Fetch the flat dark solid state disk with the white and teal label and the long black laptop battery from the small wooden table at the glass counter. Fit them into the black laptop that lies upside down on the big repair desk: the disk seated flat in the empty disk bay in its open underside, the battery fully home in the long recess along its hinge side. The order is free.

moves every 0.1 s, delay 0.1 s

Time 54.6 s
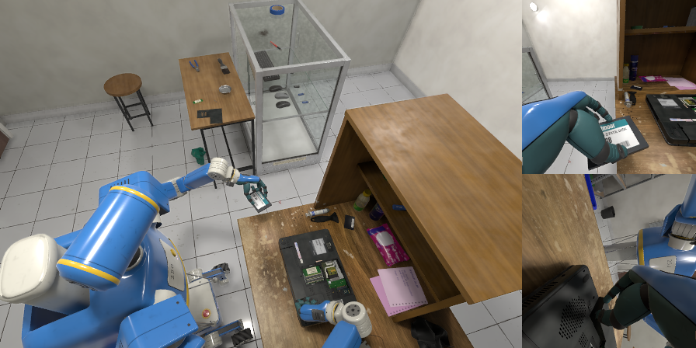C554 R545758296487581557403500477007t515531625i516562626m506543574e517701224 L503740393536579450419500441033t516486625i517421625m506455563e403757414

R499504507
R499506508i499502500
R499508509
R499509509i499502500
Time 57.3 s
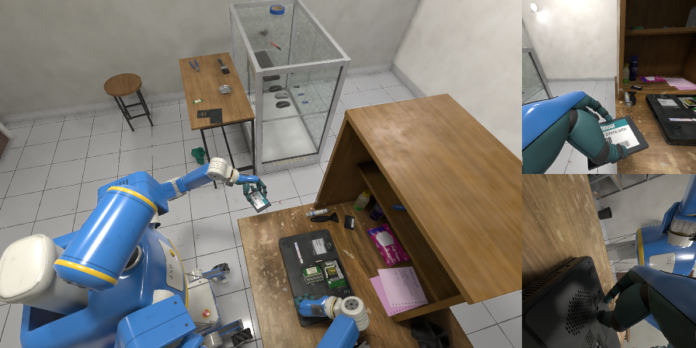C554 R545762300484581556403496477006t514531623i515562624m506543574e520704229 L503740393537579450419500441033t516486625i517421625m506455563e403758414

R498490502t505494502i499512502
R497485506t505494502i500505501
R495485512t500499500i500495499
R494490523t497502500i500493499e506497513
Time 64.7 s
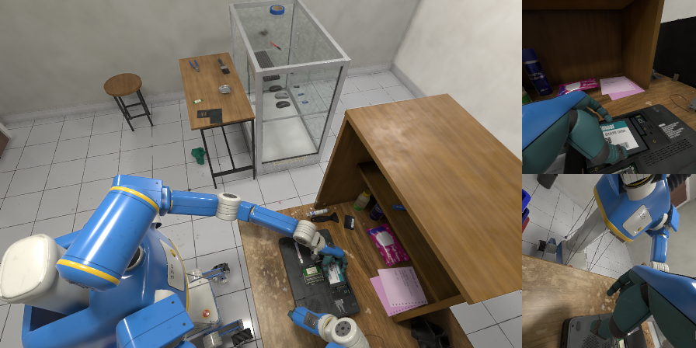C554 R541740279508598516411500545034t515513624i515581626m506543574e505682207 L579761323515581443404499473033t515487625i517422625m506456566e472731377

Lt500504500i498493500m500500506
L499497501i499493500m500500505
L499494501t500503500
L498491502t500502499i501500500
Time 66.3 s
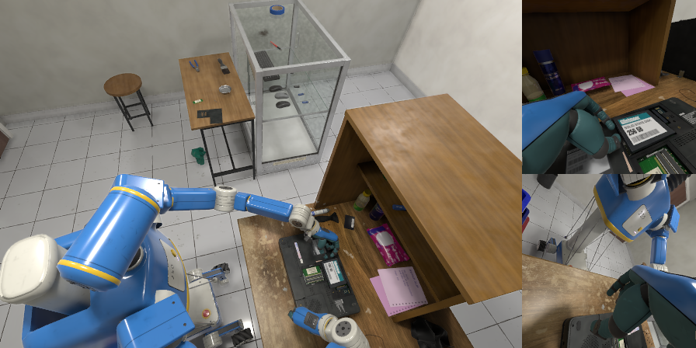C554 R541740279508598516411500545034t515513624i515581626m506543574e505682207 L575761338513582444403500477000t517462620i517446620m506457572e467734388

L500500495
L500499495t500506501
L500499494t501504500i500496500
L500499493500501500500t501504500
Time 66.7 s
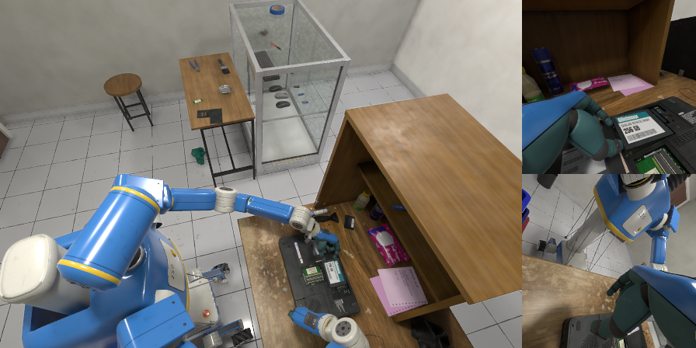C554 R541740279508598516411500545034t515513624i515581626m506543574e505682207 L576761337513582444403500477017t514476624i515430625m506457574e467734387

Lt501505501
L499499494t502507501i500494501
L498499496t502508501i500493501
L498498499i500492501
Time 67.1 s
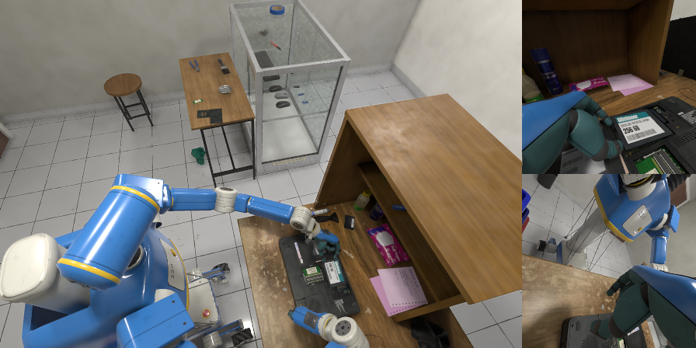C554 R541740280508598516411500545034t515513624i515581626m506543574e505682207 L576761337513582444403499477019t514477624i515429625m506457575e468733386

L498498502t502508501
L498496504t502506501i500494501
L498493504
L498490503t501494499i501504499m500500499e501494505
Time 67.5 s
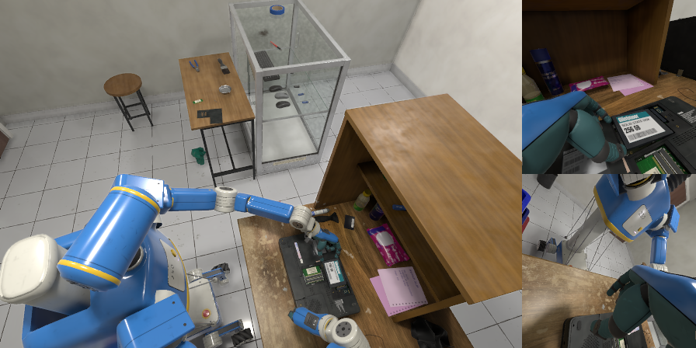C554 R541740279508598516411500545034t515513624i515581626m506543574e505682207 L575761338512582444402500478031t516485625i515422626m506457575e467734387

L498489502t500484498i501515498m500500497
L499491501t499496500i500504500m500499500
L499494500t500491499i501509499m500500499
Lt499505500i499495500m500500502
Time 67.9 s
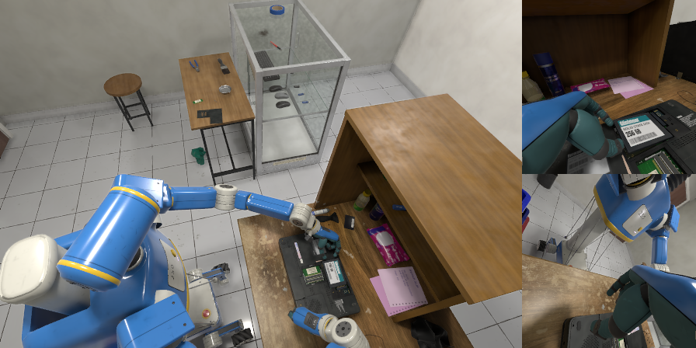C554 R541740279508598516411500545034t515513624i515581626m506543574e505682207 L575758338512582444402500478018t516476624i516430625m506456573e467732389

Lm500500501
hold
hold
L499499496
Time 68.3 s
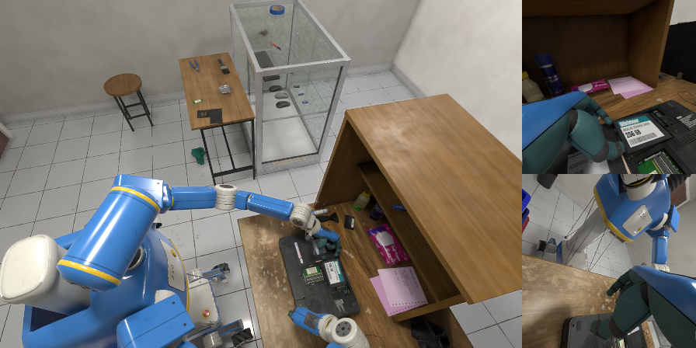C554 R541740279508598516411500545034t515513624i515581626m506543574e505682207 L575757338512582444402500478023t515480624i515426625m506456574e468732389

L500500491
L502500483
L504500477
L504500475
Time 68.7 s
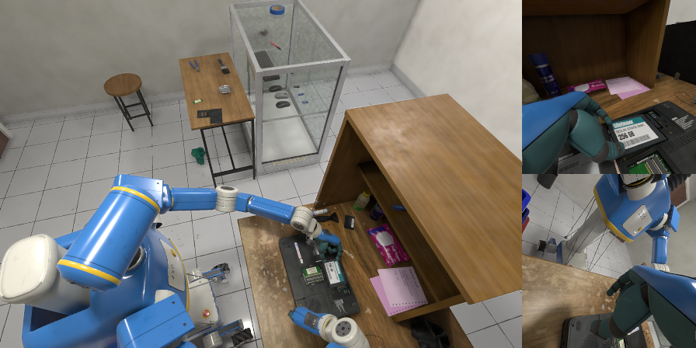C554 R541740279508598516411500545034t515513624i515581626m506543574e505682207 L576758334512582444402500478024t515480624i515426625m506456574e469732387

L504501477
L502503484
L501505491
L499507497
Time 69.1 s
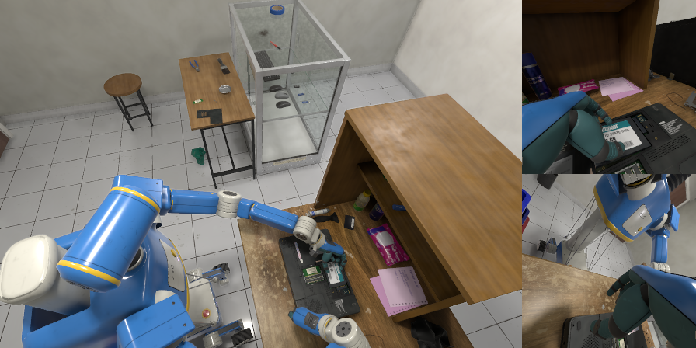C554 R541740279508598516411500545034t515513624i515581626m506543574e505682207 L578759325512582444402499478024t515480624i515426625m506456574e471730380

L499509500
L498512502t500501501
L498516502i500500501
L499519503t497501501
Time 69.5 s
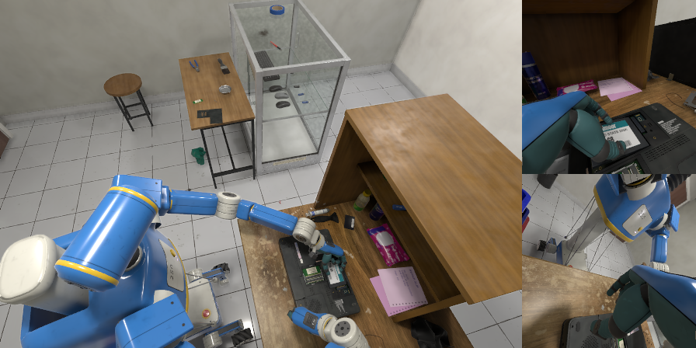C554 R540740279508598516411500545034t515513624i515581626m506543574e505682207 L578760324514581443402501478023t518480624i516426625m506456574e471731379

L499521503t495501500
L498522503
L498524503t493501500i498498500
Lt492501500
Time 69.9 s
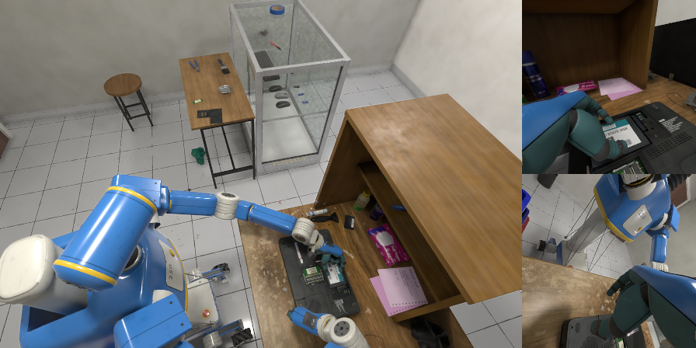C554 R540740279508598516411500545034t515513624i515581626m506543574e505682207 L578762325515581443402502478023t520480624i517427626m506456574e471732378

L499524502t490501500i497498500
hold
Lt488502500i496498500
hold
L499522503t487510499i496491500
L499518503t486511499i496490500
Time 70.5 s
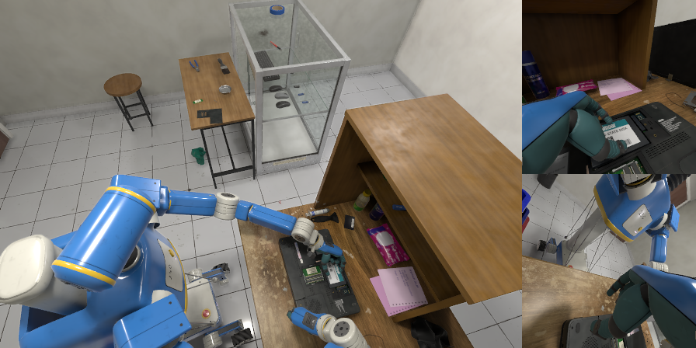C554 R540740279508598516411500545034t515513624i515581626m506543574e505682207 L578762324514580442402502479023t519479624i516426625m506456574e471732378

L500510503t486513499i496489500
L499499503t485514499i496488500
L498489504t486513499i497488500
L495479504t489510499i500496500
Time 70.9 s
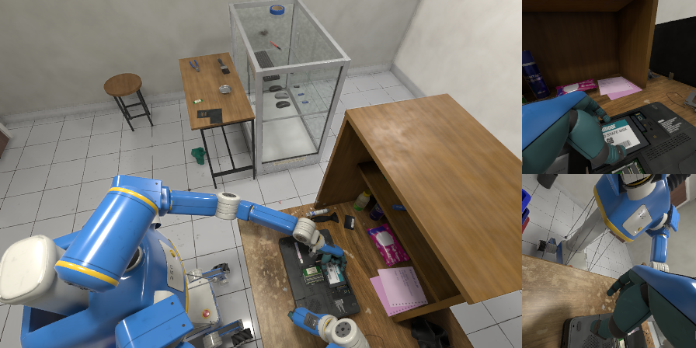C554 R541740279508598516411500545034t515513624i515581626m506543574e505682207 L578761325512582444402500478037t510489624i513416625m506456574e471731378

L487473505t501501500i502504500
L477478509500500499500t509495501i503506500e491504523
L467485514499500499500t510493501
L459487519498500500500
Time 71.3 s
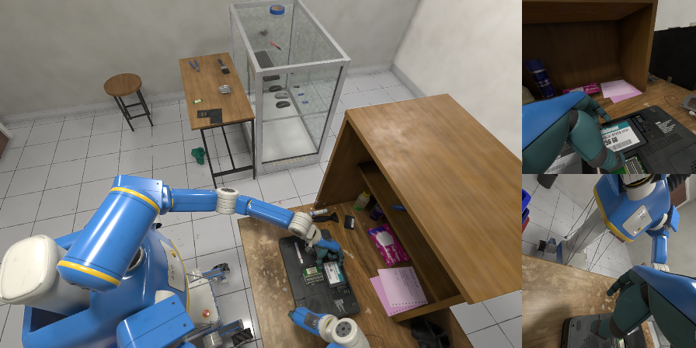C554 R541740279508598516411500545034t515513624i515581626m506543574e505682207 L572753327513582444403500478038t510491624i515419625m506456574e469732384

L453487522t503497500
L450486523498501500500
L450486523
L451486523498500500500
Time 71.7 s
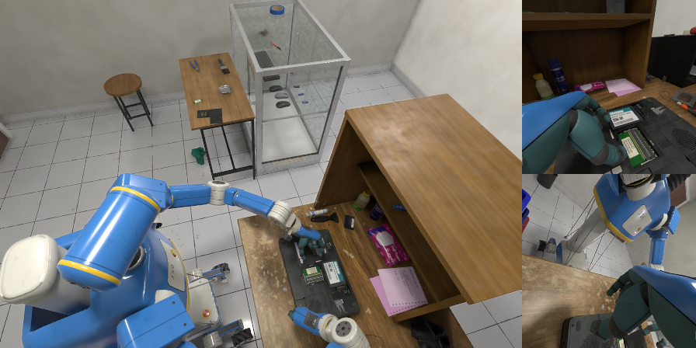C554 R541740279508598516411500545034t515513624i515581626m506543574e505682207 L553748336514580442403500478034t515487624i515419625m506456574e458739399

L455487521
L462489518
L472491513499501500500
L482494508
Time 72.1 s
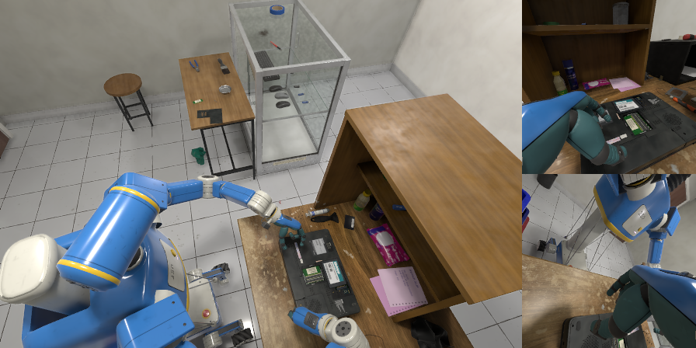C554 R541740279508598516411500545034t515513624i515581626m506543574e505682207 L536743343514579441403500477034t515486624i515419625m506456574e445743409

L490497504
L495498502
hold
hold
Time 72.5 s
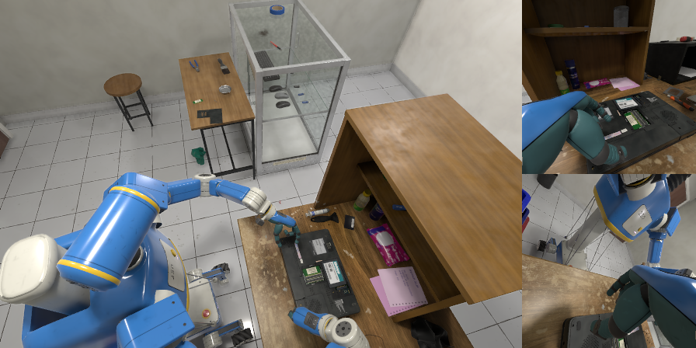C554 R541740279508598516411500545034t515513624i515581626m506543574e505682207 L532742345514579440403500478034t515486624i515419625m506456574e441744412

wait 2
L503500500t500496500i500505500
L509502499
L518505498i500505500
L526508496501500500500t500496500i500505500
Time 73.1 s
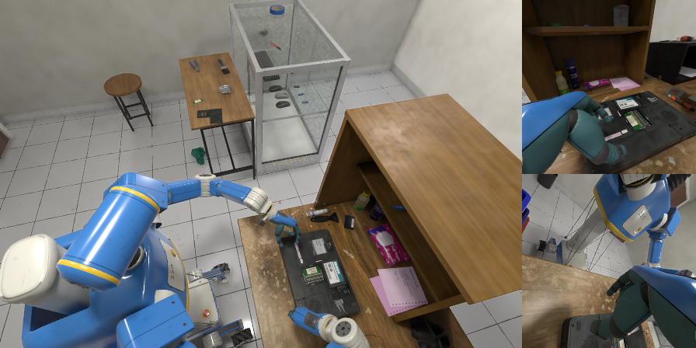C554 R541740279508598516411500545034t515513624i515581626m506543574e505682207 L534743345514579440402500478029t515484624i515423625m506456574e442744411

L536512494
L542515494501500500500t500496500
L545515494501500500500t500497500i500504500
L544515494502499500500t501487498i501514497m500500497
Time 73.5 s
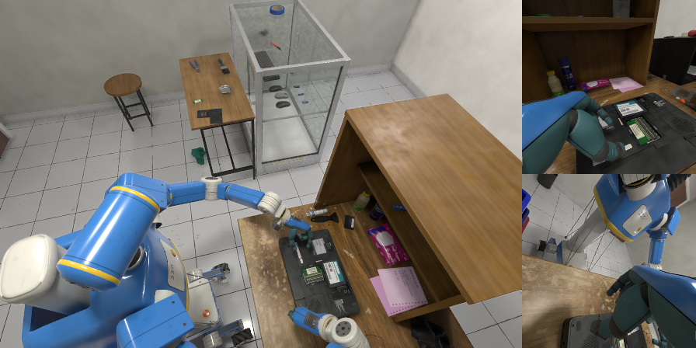C554 R541740279508598516411500545034t515513624i515581626m506543574e505682207 L549748343513580441402500478023t515480624i515428625m506456574e451742405

L543514494502499500500t500496499i500504499m499500500
L539513494t500502501i500495501m500500501
L531510495501500500500
L522508497t500504501i499495501
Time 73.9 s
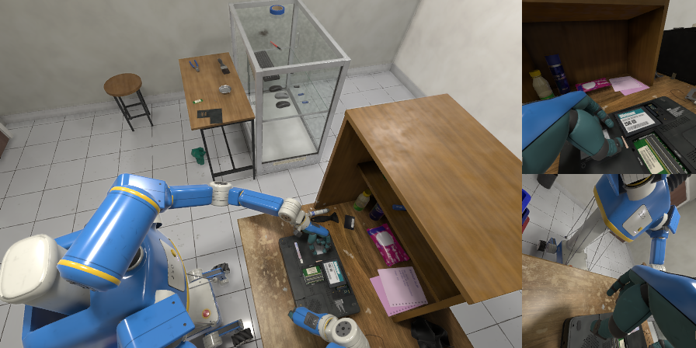C554 R541740279508598516411500545034t515513624i515581626m506543574e505682207 L567755340512581443402499478015t515474624i516433624m506456574e462736395

L514506498501499499500
L509507499
L504509498
L501509498
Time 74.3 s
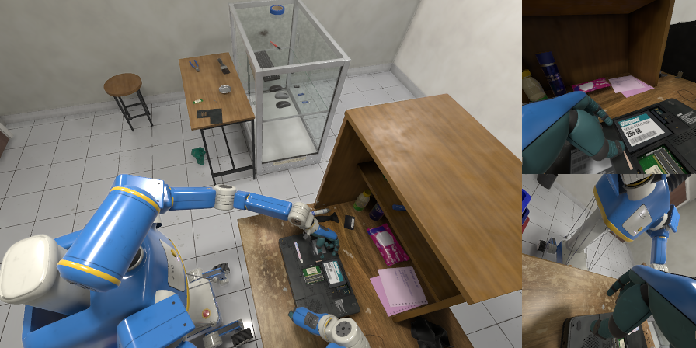C554 R541740279508598516411500545034t515513624i515581626m506543574e505682207 L574758339513582444403500478021t515478625i515428626m506456574e466733389

L499506497
L499502496
L500500495
L500500494
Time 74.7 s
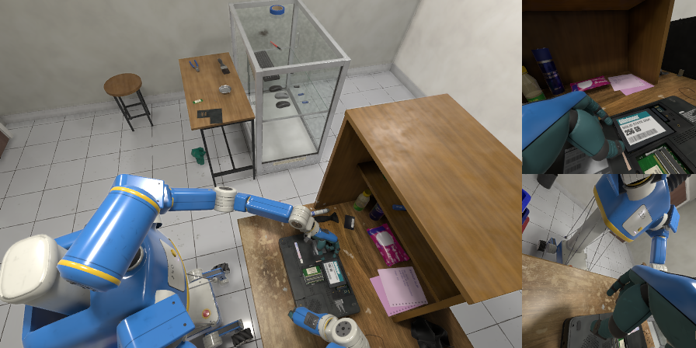C554 R541740279508598516411500545034t515513624i515581626m506543574e505682207 L575761338513582444403500477021t515478624i515428626m506456574e467734388

L500500493
L500500492i501500500
hold
L500501493
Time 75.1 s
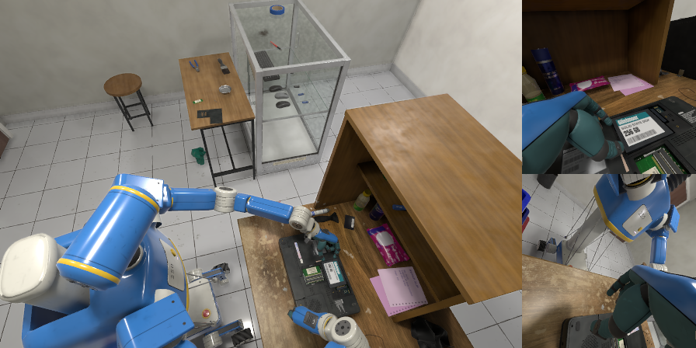C554 R541740280508598516411500545034t515513624i515581626m506543574e505682207 L575761337513582444403500477021t514478624i514428625m506456574e467734387

Lt502501500
hold
Lt503500500
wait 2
L499501494i502500500
L499501495
L499501497t504500501
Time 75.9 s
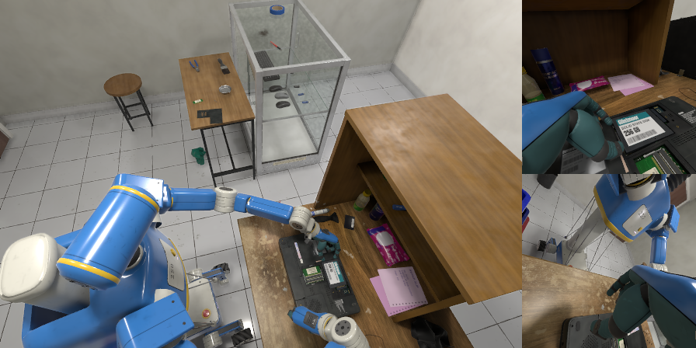C554 R541740280508598516411500545034t515513624i515581626m506543574e505682207 L575761337513582444403500477021t514479624i515428625m506456574e467734387

L499501498
L498501499t501497500i500503500
L498500500t500492499i500508499m500500497
L498500502t500489498i500511498
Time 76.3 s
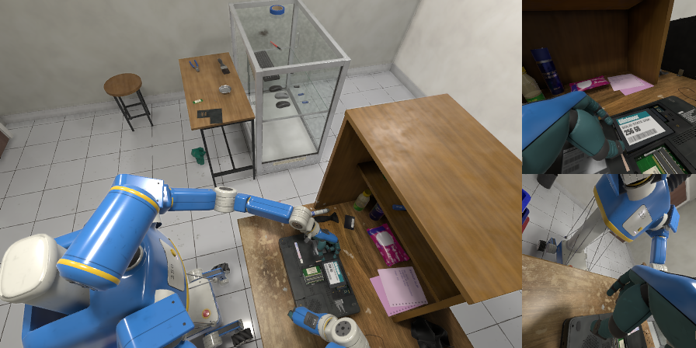C554 R541740279508598516411500545034t515513624i515581626m506543574e505682207 L575761337513582444403500477020t515477624i516429625m506456574e467734387

L499499503t500492498i500507498e500497504
L499495503t500499500i500500499
L499490502t499507501i499492501m500500502
L498488501t499511501i499489502
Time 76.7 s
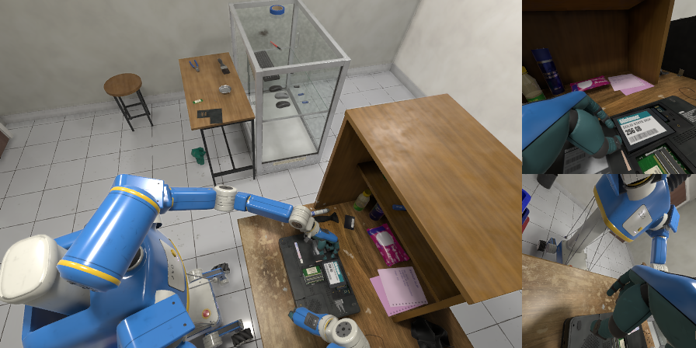C554 R541740279508598516411500545034t515513624i515581626m506543574e505682207 L575761338513582444403500477009t516470623i516436623m506456571e467733389

L499489500m500500502
L499493500
Lm500500501
hold
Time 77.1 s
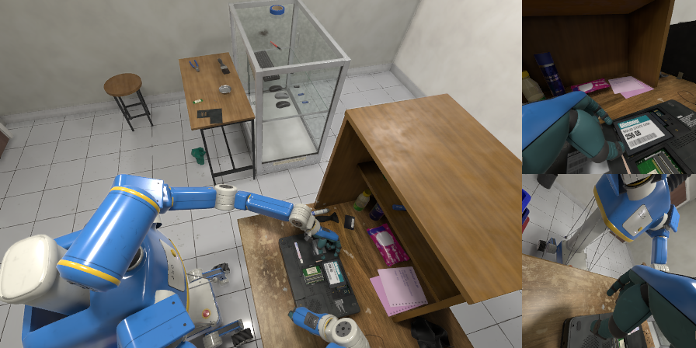C554 R541740279508598516411500545034t515513624i515581626m506543574e505682207 L575758338513582444403500477024t515480624i515426625m506456574e467732389

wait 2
L499499497
L500499492
L502499484
L503499479
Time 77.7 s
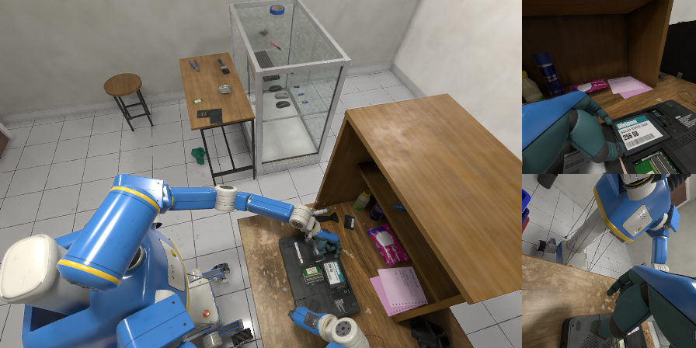C554 R541740279508598516411500545034t515513624i515581626m506543574e505682207 L576758336513582444403500477024t515480624i515426625m506457574e468732388

L503500478
L503500481
L502502487
L501504492
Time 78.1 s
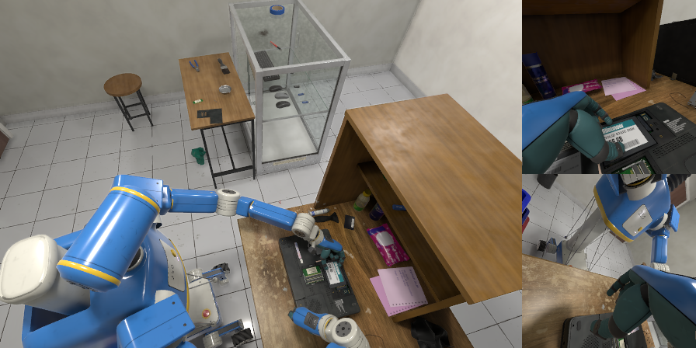C554 R541740279508598516411500545034t515513624i515581626m506543574e505682207 L578759327513582444403500477024t515480624i515426625m506457574e470731382

L499506497
L499507499
L499507500
L498508500
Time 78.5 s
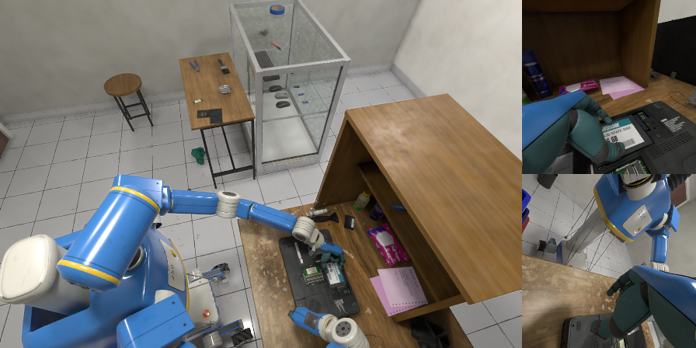C554 R541740279508598516411500545034t515513624i515581626m506543574e505682207 L578761326513582444403500477024t515481624i515427625m506457574e471732380

L499510500t500500501
L499511500i500499500
L499510499t498501501
Lt497501500
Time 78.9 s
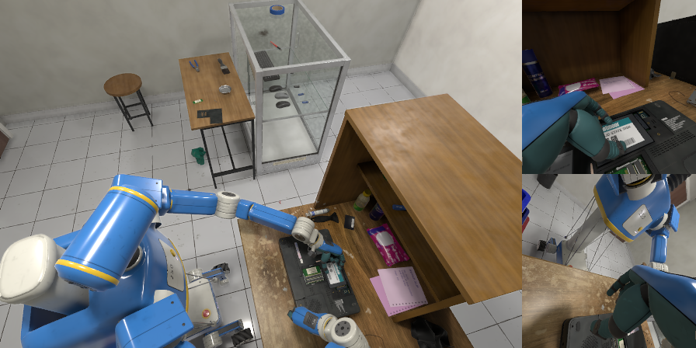C554 R540740279508598516411500545034t515513624i515581626m506543574e505682207 L578762326514581444403501477023t518480624i516427625m506456574e470732380

Lt496501500i499499501
hold
Lt495501500
L499510500t495501500
L499512500t495502500
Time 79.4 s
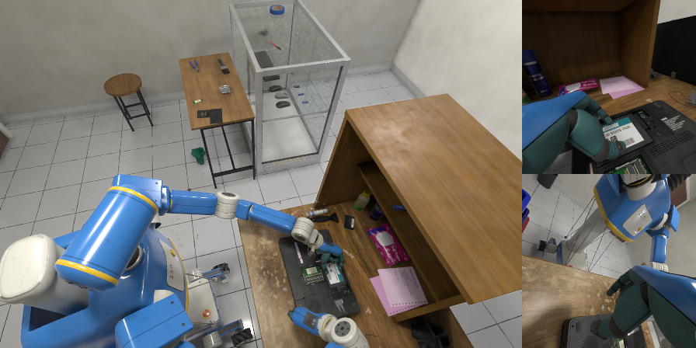C554 R540740279508598516411500545034t515513624i515581626m506543574e505682207 L578762326514581444403501477023t517480624i515426626m506456574e470732379

L499515500i499498500
L499518500t494502500
L499521501
L499523501501500502500
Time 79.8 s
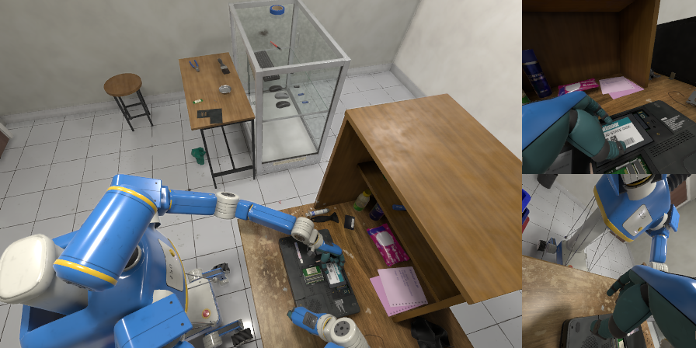C554 R540740279508598516411500545034t515513624i515581626m506543574e505682207 L578762326514581443403501478023t517480624i515426625m506456574e470732379

L499524501t493503500
Lt492503500
Lt491503500
Lt490503500
Li498499500
L500523500t489510500i498492500
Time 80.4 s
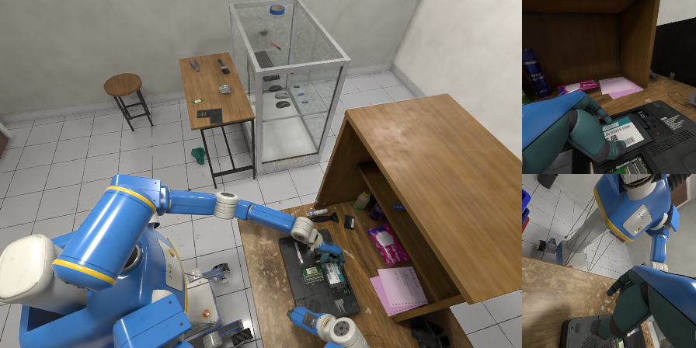C554 R540740279508598516411500545034t515513624i515581626m506543574e505682207 L578762326515581443402502478023t518479624i516426625m506456574e470733379

L500519500t488512500i497491500
L499514500t488513500i497490500
L499504500t487514500i497489500
L499493501t488516499i498488500
R500499501 L496483503t489515499i499492500
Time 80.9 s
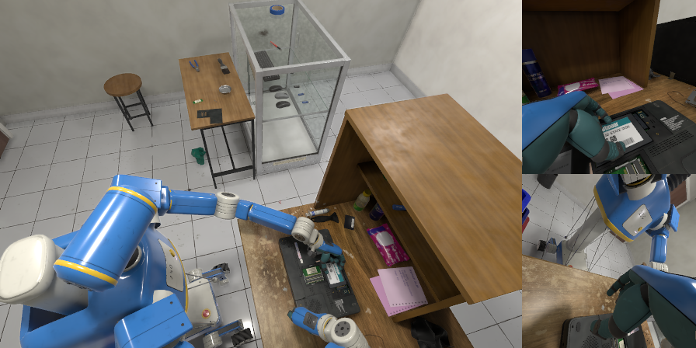C554 R541740279508598516411500545034t515513624i515581626m506543574e505682207 L578762326513581443402500478029t515482624i514421625m506456574e471732379

L492475505i501498500
L482477508t505499500i502504500
L473482512499500499500t509492501i502506500e487509525
L463486517498500500500e480514533
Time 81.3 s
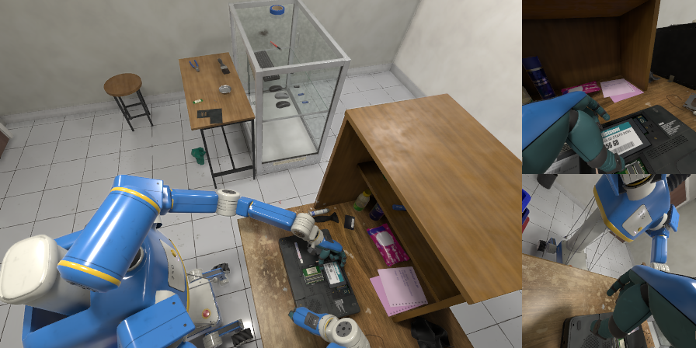C554 R541740279508598516411500545034t515513624i515581626m506543574e505682207 L575755327513582444403500477044t506495624i514415625m506456574e470732383

L456486520t504495500
L451485521498501500500t502497500
L450485521
L450485521498501500500
